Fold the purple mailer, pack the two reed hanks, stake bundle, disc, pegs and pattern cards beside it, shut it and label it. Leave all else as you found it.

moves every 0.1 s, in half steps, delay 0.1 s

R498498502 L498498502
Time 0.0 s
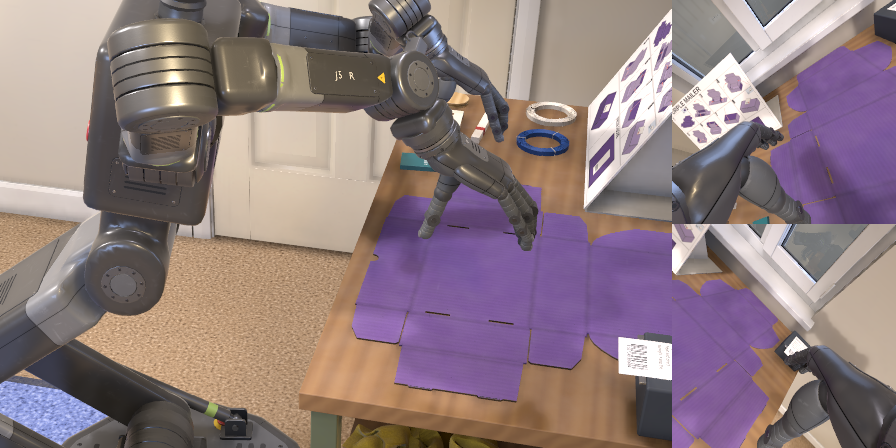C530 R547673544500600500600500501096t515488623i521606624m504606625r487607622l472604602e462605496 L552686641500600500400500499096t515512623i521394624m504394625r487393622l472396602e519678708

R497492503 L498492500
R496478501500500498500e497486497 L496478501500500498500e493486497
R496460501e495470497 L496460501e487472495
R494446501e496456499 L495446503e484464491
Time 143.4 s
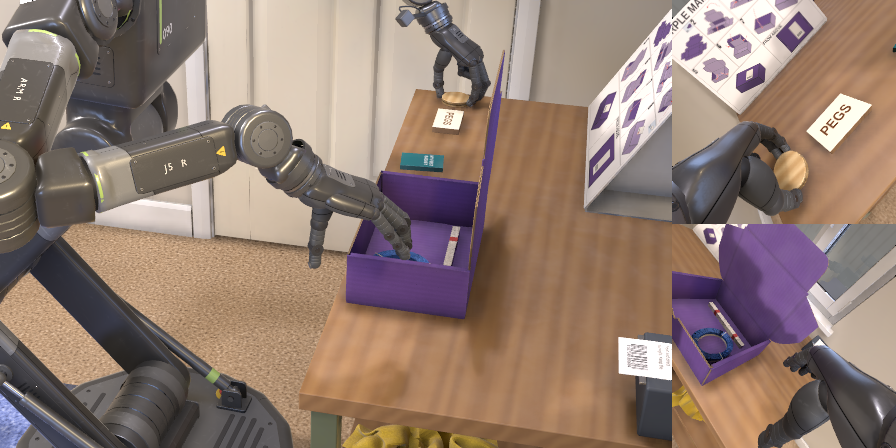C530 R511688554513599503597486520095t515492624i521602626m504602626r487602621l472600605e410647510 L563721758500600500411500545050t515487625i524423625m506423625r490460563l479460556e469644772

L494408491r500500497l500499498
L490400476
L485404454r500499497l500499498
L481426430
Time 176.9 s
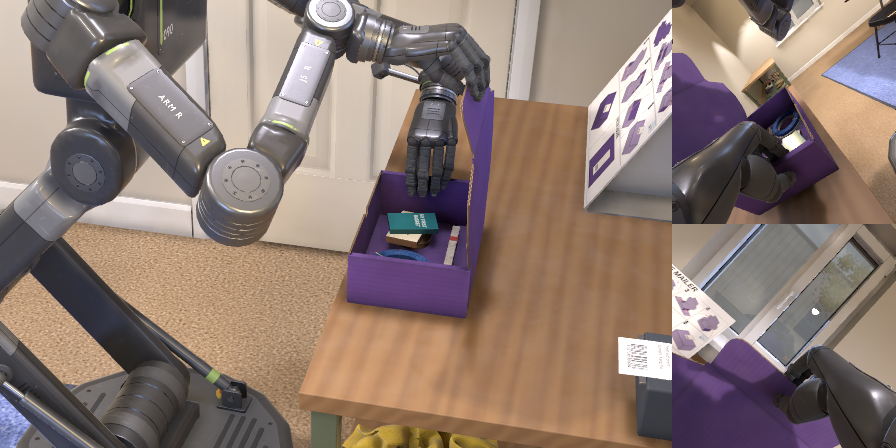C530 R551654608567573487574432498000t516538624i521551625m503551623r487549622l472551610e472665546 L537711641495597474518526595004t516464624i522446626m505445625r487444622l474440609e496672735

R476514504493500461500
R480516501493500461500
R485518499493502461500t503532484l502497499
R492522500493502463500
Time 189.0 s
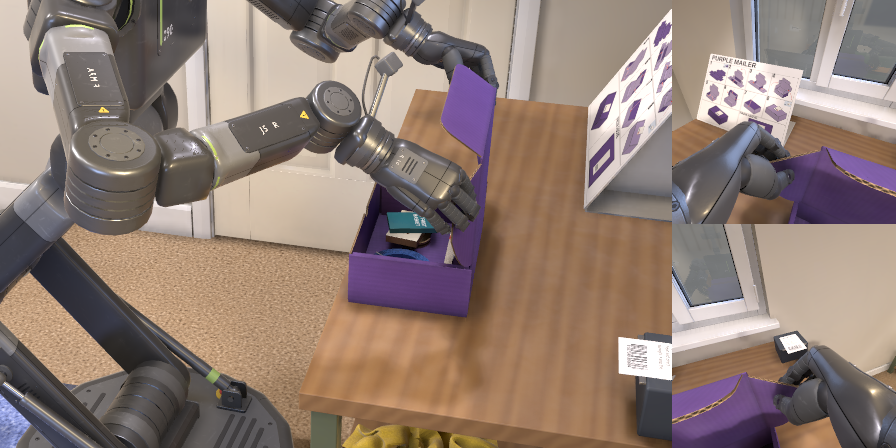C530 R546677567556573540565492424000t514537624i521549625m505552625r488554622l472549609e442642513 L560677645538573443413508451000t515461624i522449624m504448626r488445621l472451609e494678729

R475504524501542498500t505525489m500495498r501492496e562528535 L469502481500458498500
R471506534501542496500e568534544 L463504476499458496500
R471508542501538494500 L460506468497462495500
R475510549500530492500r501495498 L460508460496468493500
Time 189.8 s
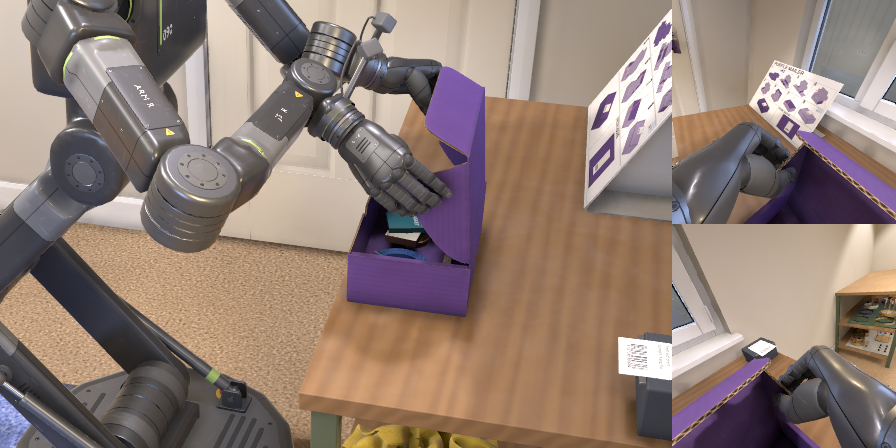C530 R537678579577563509521488403000t518539623i521554627m504549623r488548620l472549609e460655528 L548679637568564464446512417000t519460624i522445626m504451625r488449620l472451609e492688702

R460542524494496466500t499522490m500500501r500499500e470566520 L454540486494504466500e427544521
R460546522492494465500e459570518 L455544492496506464500e425540532
R465550517492494467500t497521490m500499499e455564517 L458548496494504465500t497479490i499517493m502509495e436530534
R468554514494496466500e453560519 L463552499494504466500
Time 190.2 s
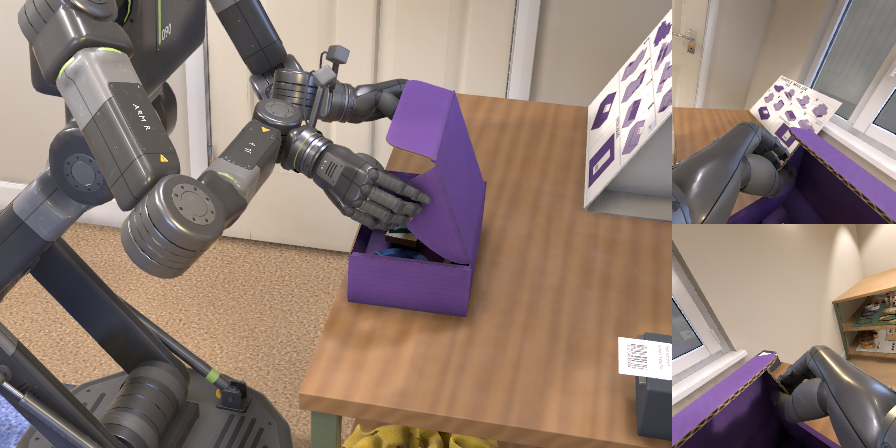C530 R530684581590543504515479403000t520540623i522556627m504550624r488548621l472549609e455667531 L540684637583543464452521415000t519459623i521443626m503450625r488449620l472451609e478697704

R471556507497498468500e454558523 L467554502493502469500t496480491e457514529
R472556503499502469500t496521491r500499499e456556529 L473552506489498470500e450518514
R480546501499504478500e469544526 L481542505491496478500i497518493e458514504
Lt496479490i497519492e481506498
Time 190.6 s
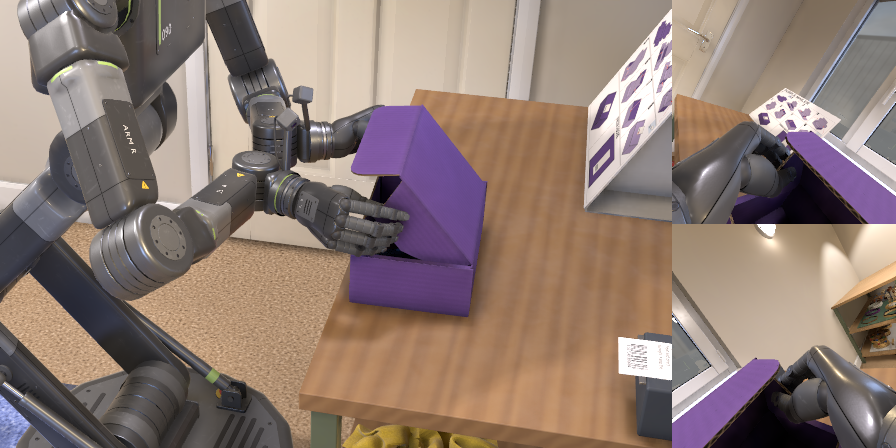C530 R524692581598520501506475403000t518539624i523554627m504550623r488547620l472549609e444678535 L535692640591521465461525412000t518460624i523445625m505450626r488449620l472451609e467701709

R499512504500498500500t497522489i496477489m500500501
hold
hold
Rt498516494i497484494
Rt499505499i499495499e499504504
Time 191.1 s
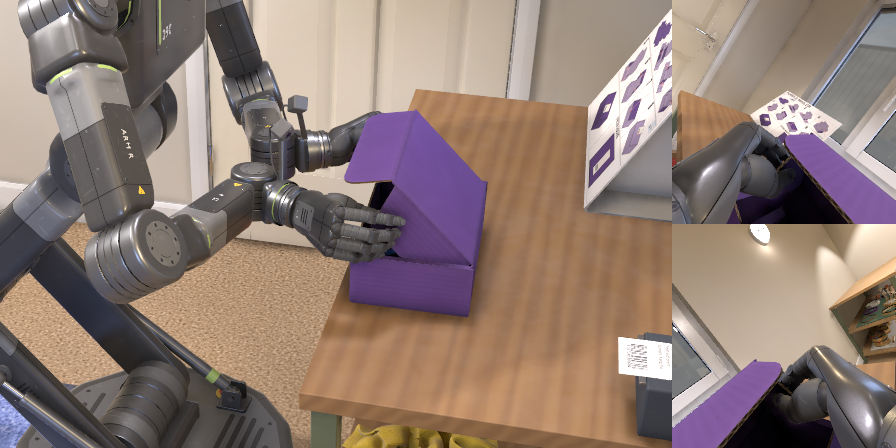C530 R524693581599516500504475403000t517539623i522553627m504551625r488547620l472549609e442681537 L535693640592518466462525411000t517461624i523446625m505451625r488449620l472451609e464702709

Rt500499500i501500500m500500499r500501500l500501500
R499510502t501499500i502501500m500501499r500502500l500502500
Rt500498500i500501500m500502500r500503500l500503500
Rt500497500i500501500m500503500r500503500l500503500 Lt496477489i497516493
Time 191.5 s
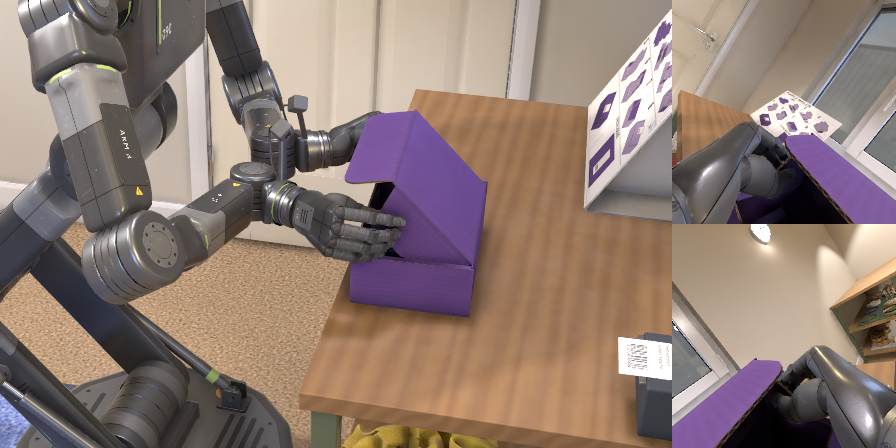C530 R524693581599517500505475403002t517538624i523557627m504552624r488548620l472550609e441682537 L535693640592518466462525411000t517461624i523446625m505451625r488449620l472451609e464702709

Rt499493500i500506499m500508500r500509501l500506500
Rt499488500i499511498m500510500r500510501l500517500
Rt498484500i499516497m500516500r500515501l500517501 L497506495
Rt499482501i498519496m500519501r500517501l500517501
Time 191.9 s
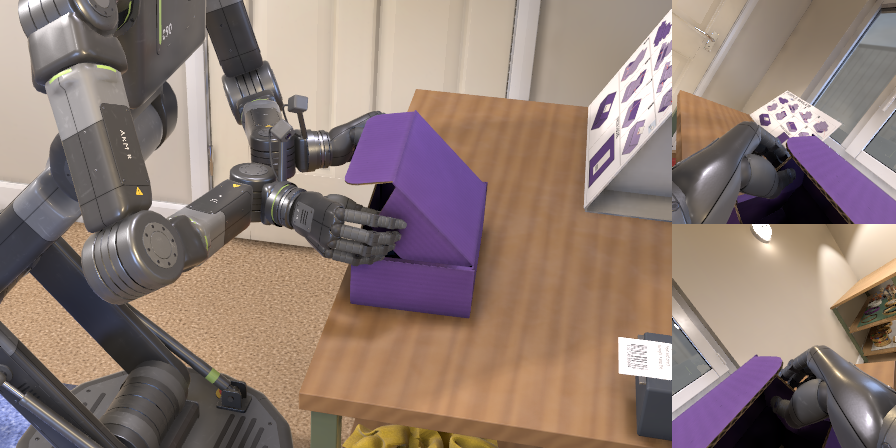C530 R524694581598518501506475403015t517531624i523564627m504559624r488556620l472558609e441682537 L535693640592518465462525411000t517461624i522447625m505451625r488449620l472451609e464702709

Rt499481501i499516499m500519501r500519501l500519500
R498500499t500488500m500514500l500515499
Rt500495500i500503502m500507500r499512500l501511499
Ri500500501
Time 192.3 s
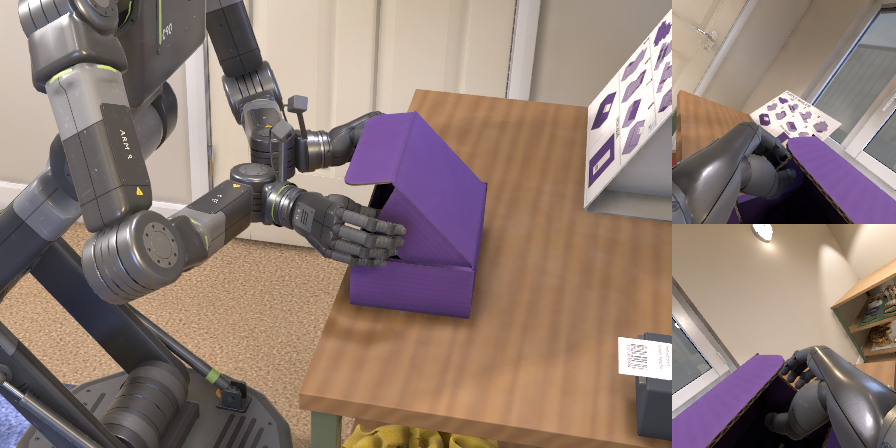C530 R524694581598518501506475403058t515510625i521584624m504581625r488577621l472582610e441682537 L535693640592517465462525411000t517461624i522447625m505451625r488449620l472451609e464702709

hold
Rr500502500
hold
Re496508507
R496500499
